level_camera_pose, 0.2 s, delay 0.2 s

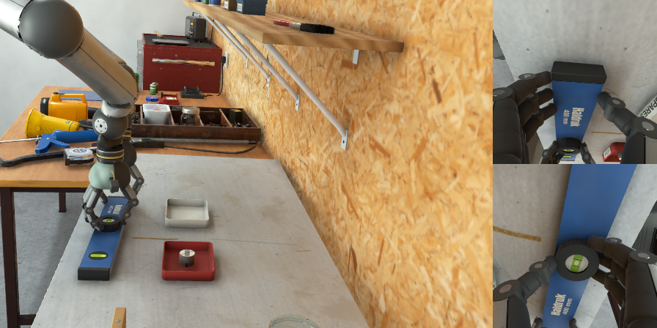R -275 536 1176, 0 100 1, -91 0 -40, 47, tips 0 -31 144, 23 24 145, 0 35 147, -23 27 146. L -295 547 1347, 4 96 -28, 99 -1 10, 54, tips 0 37 145, 23 -35 147, 0 -34 147, -23 -29 146. Base. Camera 1320, 2 30 95, 100 -8 0
R431634544500600501409500460047t500500500i500500500m500500500r500500500 L426637587504596472599499510054t500500500i500500500m500500500r500500500 B500500500

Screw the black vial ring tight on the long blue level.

R431634544501600501409500541032t500522494i500495499m500480496r500490497 L426637586504596471599500511039t500495500i500505500m500504500r500501500
